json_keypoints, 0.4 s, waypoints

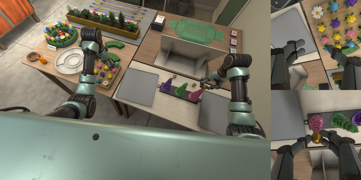R 484 -395 191, 0 0 -100, 31 95 0, 18, tips 0 -17 145, 12 17 146, -12 18 146. L 556 230 229, 9 -7 -99, 59 81 -1, 50, tips 0 34 146, 12 -33 147, -12 -33 147. Base. Camera 115 6 815, 43 5 -90, 10 -99 0
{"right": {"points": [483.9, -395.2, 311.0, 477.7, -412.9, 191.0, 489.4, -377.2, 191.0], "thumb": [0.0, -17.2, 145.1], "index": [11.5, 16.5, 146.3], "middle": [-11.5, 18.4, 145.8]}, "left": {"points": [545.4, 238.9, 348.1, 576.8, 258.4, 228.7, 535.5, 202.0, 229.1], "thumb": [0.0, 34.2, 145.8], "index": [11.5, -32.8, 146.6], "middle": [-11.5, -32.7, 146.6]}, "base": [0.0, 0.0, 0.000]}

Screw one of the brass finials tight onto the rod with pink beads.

{"right": {"points": [483.4, -394.1, 310.8, 472.3, -398.0, 190.8, 494.1, -390.2, 190.8], "thumb": [0.0, -1.6, 138.6], "index": [11.5, 5.6, 142.8], "middle": [-11.5, 6.5, 141.8]}, "left": {"points": [545.7, 238.8, 348.1, 577.1, 258.4, 228.7, 535.8, 201.8, 229.1], "thumb": [0.0, 34.3, 145.8], "index": [11.5, -32.5, 146.5], "middle": [-11.5, -32.5, 146.5]}}
